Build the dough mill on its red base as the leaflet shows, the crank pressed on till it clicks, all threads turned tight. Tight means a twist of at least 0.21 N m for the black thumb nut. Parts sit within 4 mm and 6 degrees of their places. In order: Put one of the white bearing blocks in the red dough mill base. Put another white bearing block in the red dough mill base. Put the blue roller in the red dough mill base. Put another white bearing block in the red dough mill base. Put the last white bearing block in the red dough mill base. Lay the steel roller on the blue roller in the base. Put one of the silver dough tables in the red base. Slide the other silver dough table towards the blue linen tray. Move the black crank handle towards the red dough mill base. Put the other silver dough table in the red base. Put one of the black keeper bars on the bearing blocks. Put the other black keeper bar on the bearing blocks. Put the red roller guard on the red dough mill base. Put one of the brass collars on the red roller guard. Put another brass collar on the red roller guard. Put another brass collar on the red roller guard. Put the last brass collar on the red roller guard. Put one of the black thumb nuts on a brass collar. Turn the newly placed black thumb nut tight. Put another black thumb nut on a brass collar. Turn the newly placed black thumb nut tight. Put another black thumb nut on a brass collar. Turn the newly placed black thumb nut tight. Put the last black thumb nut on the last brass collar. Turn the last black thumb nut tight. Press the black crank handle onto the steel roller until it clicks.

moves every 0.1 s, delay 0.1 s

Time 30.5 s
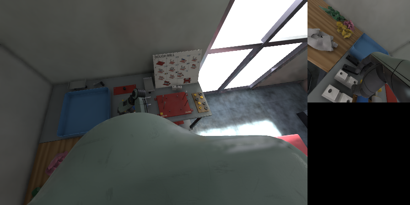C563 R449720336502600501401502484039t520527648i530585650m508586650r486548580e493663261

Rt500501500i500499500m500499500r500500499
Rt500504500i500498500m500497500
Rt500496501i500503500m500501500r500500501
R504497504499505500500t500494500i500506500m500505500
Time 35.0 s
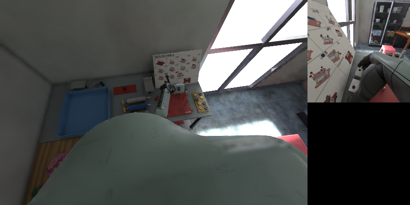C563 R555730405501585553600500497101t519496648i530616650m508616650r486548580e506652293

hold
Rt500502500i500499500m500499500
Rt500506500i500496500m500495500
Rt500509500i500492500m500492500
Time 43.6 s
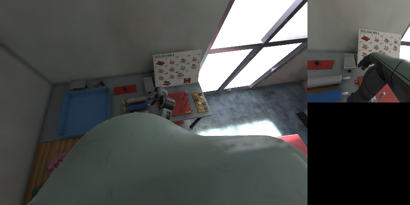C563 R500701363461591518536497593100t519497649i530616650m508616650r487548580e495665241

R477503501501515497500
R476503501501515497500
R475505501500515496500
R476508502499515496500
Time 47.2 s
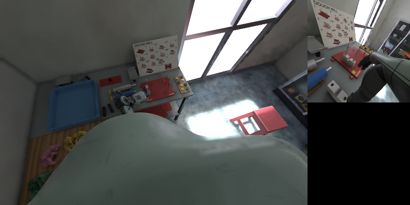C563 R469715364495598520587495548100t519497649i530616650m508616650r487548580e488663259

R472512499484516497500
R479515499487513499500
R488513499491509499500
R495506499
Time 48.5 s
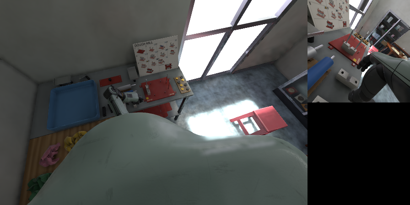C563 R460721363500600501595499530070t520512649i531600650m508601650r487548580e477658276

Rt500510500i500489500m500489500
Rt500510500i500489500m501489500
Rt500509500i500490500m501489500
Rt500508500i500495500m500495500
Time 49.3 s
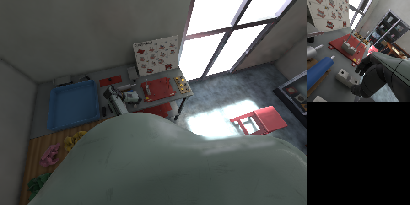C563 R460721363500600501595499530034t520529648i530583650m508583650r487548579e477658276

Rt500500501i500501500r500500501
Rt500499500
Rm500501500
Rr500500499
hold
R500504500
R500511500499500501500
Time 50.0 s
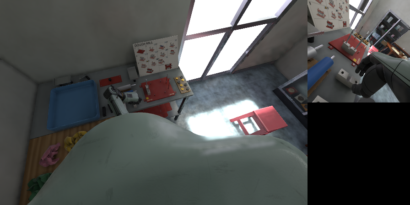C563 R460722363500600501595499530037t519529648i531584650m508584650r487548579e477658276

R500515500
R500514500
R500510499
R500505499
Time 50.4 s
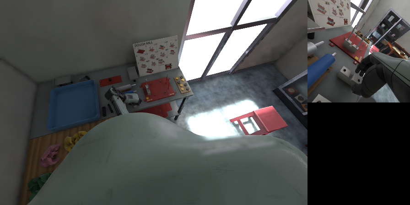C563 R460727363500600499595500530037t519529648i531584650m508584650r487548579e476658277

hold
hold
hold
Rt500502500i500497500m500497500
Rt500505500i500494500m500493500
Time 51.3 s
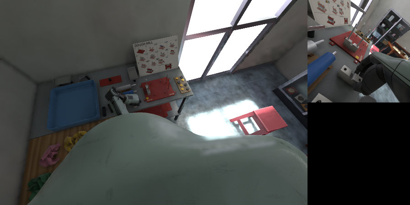C563 R460728363500600500595501530021t519535649i531575650m509575651r487548579e476658277

Rt502519493i498491496m499490495r500500498
Rt504534486i497483493m499483491r500500496
R500493501t505539482i497481492m498481490
R500480501t505539483i497480493m498480491r500500496
R504464503r500500497
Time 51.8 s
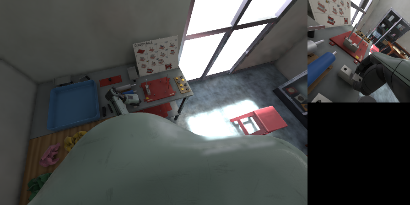C563 R460724363500600500595501530017t520538648i530575650m507574649r487548575e477658277

R510448506i498479492r500500497
R520441511t504538483r500501497
R531444518
R541452525m500480490r500501497
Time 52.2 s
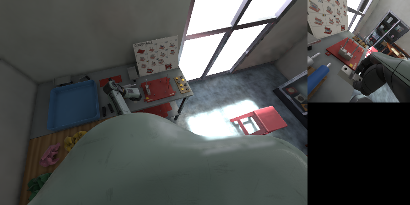C563 R466703367499600500595501530017t520538648i531575650m507574650r487549571e479658279

R549462530
R554471532500501499500r500501497
R557477534
R558480535
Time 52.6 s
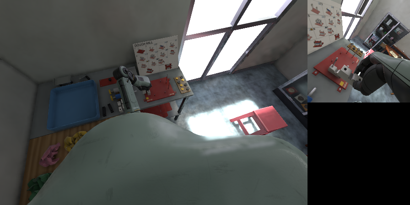C563 R488688379499600499595501530017t520538648i531574650m508574650r486550568e485654289

R559482534r500501499
R559485534
R559488535
R557496534t504537484i496480493m499481491
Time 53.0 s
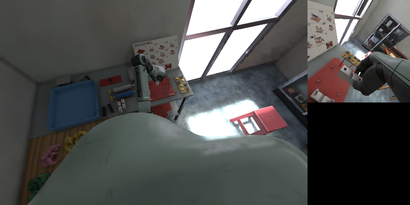C563 R517680397499600499596501530017t520538648i531574650m508574650r486551567e493648302

R551508530501500500500
R539518523
R521524513
R508521505501501499500t503536484i498481492
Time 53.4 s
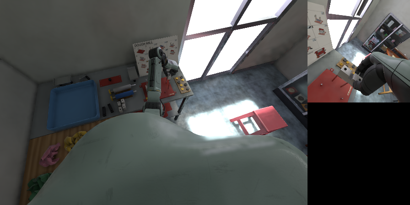C563 R534687406498600498596502530017t520538648i530574650m508574650r486551567e500642309

R501510501
R499502500
hold
Rt504538484i497480493
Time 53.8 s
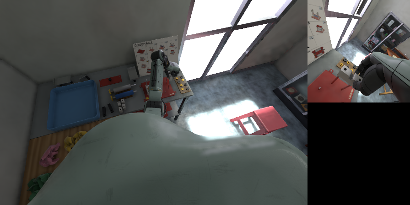C563 R535689407499600499596501529017t519537648i530574650m508574650r486551567e501642309

R499500500501499500500
R499502500503498499500
R499506500503498499500
R500512499t503536484i498481492
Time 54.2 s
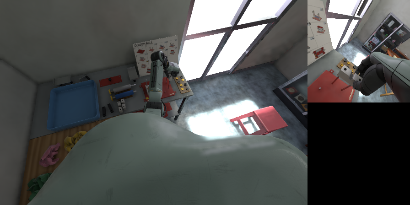C563 R535690407500600501595499531017t519538648i530574650m508574650r486551567e501644307

R500516500
R500517501t503535485i498481493m499482491
R500512500
R500505499t504537485m498481491
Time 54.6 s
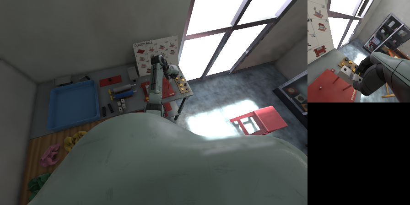C563 R535697407500600502595499531017t519537648i531574650m509574650r486551567e500644307

hold
hold
R500499501
R499493501
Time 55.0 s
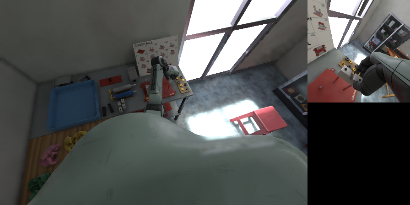C563 R535697407500600502595499531017t518537648i531574650m507574650r486551567e500644307

hold
hold
Rt504536485i497482493m500482491
hold
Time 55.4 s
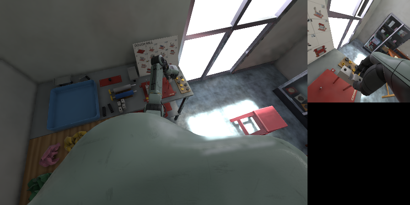C563 R535696407500600502595499531018t519537648i531574650m508574650r486551567e501644307

Rt504535485
R500503500
R500506500501501501500
R500505500
hold
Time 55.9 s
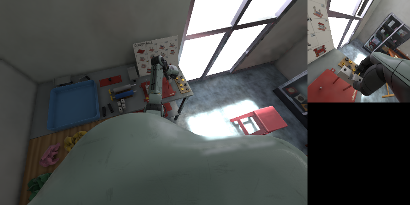C563 R535697407500600503595500530017t518537648i531574650m509574650r486551567e501644307

Rt505536485m498481491
hold
R499504501
R499514501
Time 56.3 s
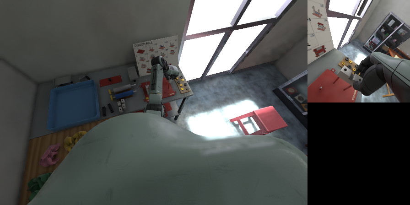C563 R535697407499600503595500530017t518537648i530574650m507574650r486551567e501644307

R499526501t506537484i497482493
R499541501499500500500
R499557501t507539483i498482493m500481491
R499563500t507540483
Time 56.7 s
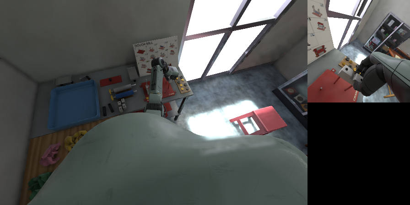C563 R536704410500600504595499530017t517536648i529572649m507573649r486551567e501643311

R499558498
R500535499t503521490i498490496m500485494
R498520496t503514494i498490497m500492498
R497509496t503513494
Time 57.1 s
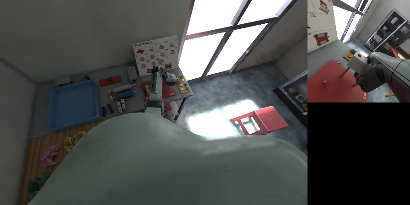C563 R535723407500600502595500530000t520556642i529566647m508563645r486551567e500641310

Rt502510496i499491498m499493498
Rt501505499i499493499m500495499
Rt500499501i500496499m500497500
Rt500498502i500498500m500498501
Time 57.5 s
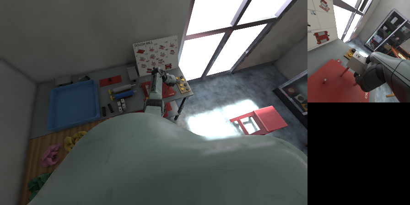C563 R535724407500600502595499530000t520554644i530565648m508564647r486551567e501641311

Rt500496502i500499500m500499501
Rt499495502i500500501m500499500
R499502498t499495502i500501501m500499500r500500502
Rt499495502m500499500r500499503
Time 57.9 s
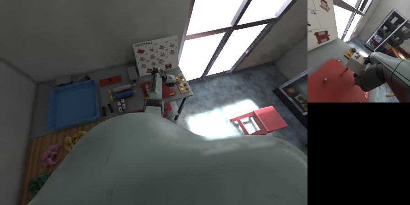C563 R535724408500600503595499530000t520549646i530565649m508566649r486551567e501641311

Rt499496501i500501500m500499500r500499504
R499497499i500501500m500499500r500499504
R500493499t500498500r500499504
Rt500497501i500505501m500504500r500499507
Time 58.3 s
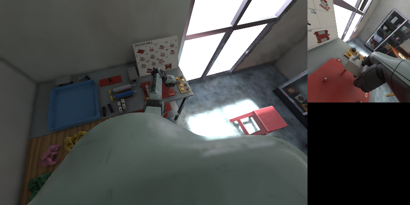C563 R535723407500600502595500530005t519543648i531567650m508568651r487550573e501642310

Rm500504499r500499506
R500499500t500499500i500503500r500499505
hold
Rm499500500
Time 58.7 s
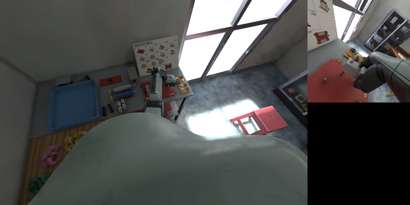C563 R535723407500600502595500530012t519540649i530571650m509571650r487548579e501642310

Rm500499500
Rt501501500
R500501500
R500504500t501502500
R500504500
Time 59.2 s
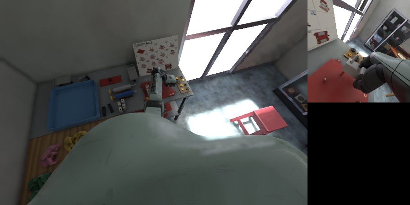C563 R535724407500600502595500530011t520540649i530571650m508571650r487548579e501641311

R500502500
Rt500502500
hold
Rt500503499
R501500499504500501500
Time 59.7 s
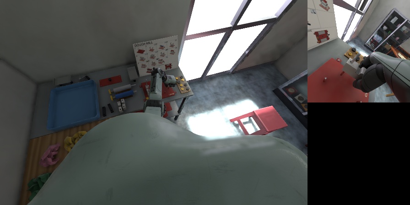C563 R535724407500600503595499530011t520541649i530571650m508571650r487548579e501641311

R501501498510500503500
R501501497514500504500
R502501496516500505500
R502502496516500505500i500499500
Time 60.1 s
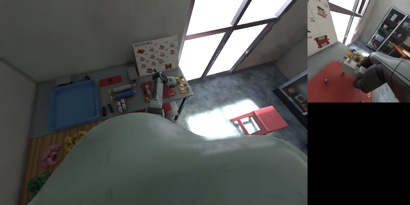C563 R535725407494598521595499530010t520541649i531571650m508571650r487548579e502650299

R501503496516500505500
R501506497513500504500t499502499
R501510498508501503500
R501512499506500502500
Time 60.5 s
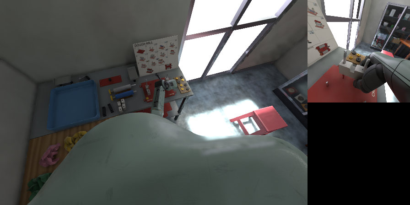C563 R535727407489592538596499529010t520542648i531571650m508571650r487548579e502655290

R501513499505500501500
R500509499t500502500
hold
hold
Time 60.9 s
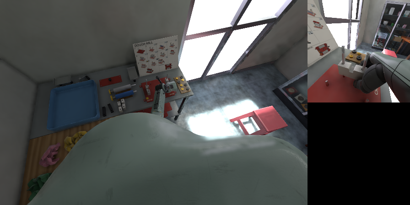C563 R535730407488590542596499529009t519542649i531571650m509570649r487548579e502655289

hold
Rt500499500i500502500m499503501
Rt500494500i500507500m499508501
Rt500489500i500511499m499513501
Rt500485500i500512500m500517501
Rt500487500i500509500m500516501
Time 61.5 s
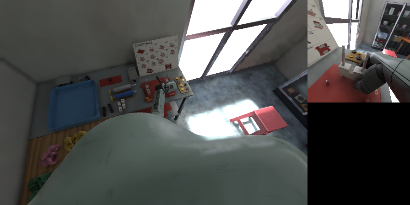C563 R535730407488590542596499529031t519531649i531582650m508580649r487548579e502655289

Rt500495500i500503500m500512500
Rt501501500m500508500
Rm500504501
Ri500499500m500502501
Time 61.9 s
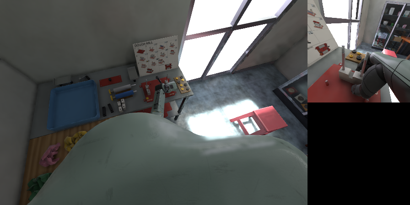C563 R535730407488590542596499529041t520527649i531585650m508590649r487548579e502655289

Rt500501500m500500502
Rm500499501
Rm500498501
R500502500m500497501
Rm500497501
Rm500496501
R499502500500500501500
Rm500496500
Rm500496500
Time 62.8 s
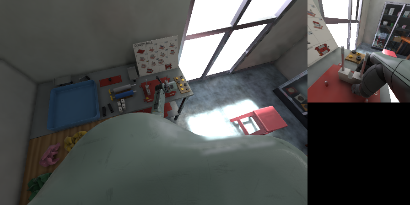C563 R535730407488590543596499529038t520528649i531584650m508586651r487548579e502655288

hold
Rm500497499
hold
Rm499498499
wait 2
R499488500t500497500i500503500m500503500
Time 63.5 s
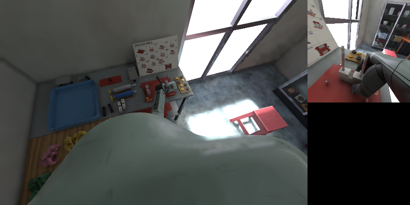C563 R535730407488590543596499529036t520528649i531584650m508583649r487548579e502655288

R499473500t500494500i500506500m500507500
R500455501t500494500i500506500m500508500
R499445500500499500500t500496500i500504500
R494440499499497500500
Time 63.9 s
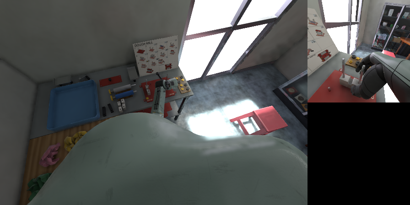C563 R535713406488590543596499529049t519522649i531590650m508591650r487548580e502657284

R486441498498494499500
R470453495497486497500
R454469492496479495500
R442485489495474493500
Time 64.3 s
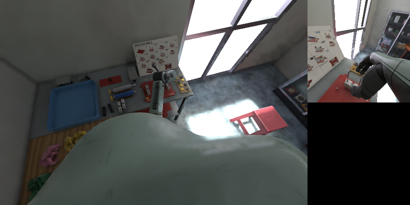C563 R522693403485592536588496547050t519522649i531591650m508591650r487548580e499658280

R436497487495471492500
R434506487496470491500
R434510487498470491500
R433512487499470492500
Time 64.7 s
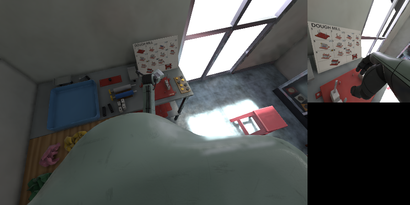C563 R494694397485596524558489580050t519522649i531591650m508591650r487548580e494661273

R433513486499470492500
R433513486501470491500
R434514485502470491500
R434516485503470492500
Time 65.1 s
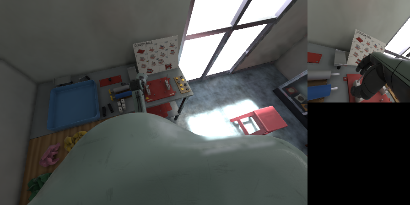C563 R462700390491598518510482598050t519522649i531591650m508591650r487548580e491662268

R436520486503471493500
R442526487504474494500
R450530489504477496500
R467531492503485498500
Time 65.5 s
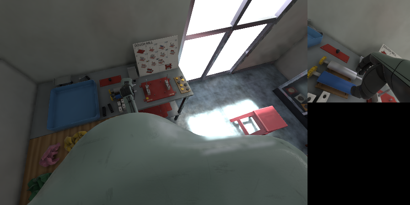C563 R439712385494598521473478594050t519522649i531591650m508591650r487548580e488662267

R484526496502492499500
R494515498
hold
hold
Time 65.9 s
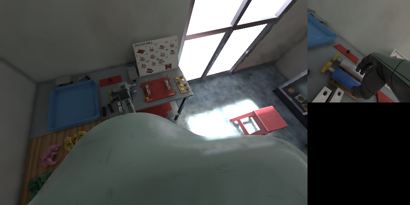C563 R436717385493597521469478592050t519522649i531591650m508591650r487548580e487662267

hold
R500508501
R500517503500500501500
R499522505
R498523506
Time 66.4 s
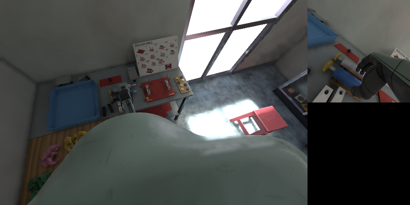C563 R436722385492597521469477592050t519522649i531591650m508591650r487548580e486662269

R499519504
R499514502
hold
R500501500
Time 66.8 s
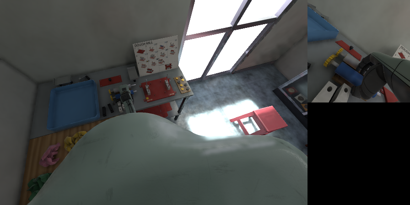C563 R435730387492597521469477592050t519522649i531591650m508591650r487548580e485661271

hold
hold
Rt500505500i500497500m500497500
Rt500506500i500494500m500494500
R500500500t500506500i500491500m500491500
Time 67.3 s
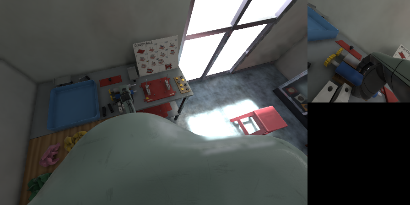C563 R435730387492597521469477592046t520524649i531589650m508589650r487548580e485661271

Rt500504500i500496500m500496500
Rt500499500i500501500m500501500
Rt501515497i499494499m500494498r500500499
Rt503530491i498485496m500486495r500500496
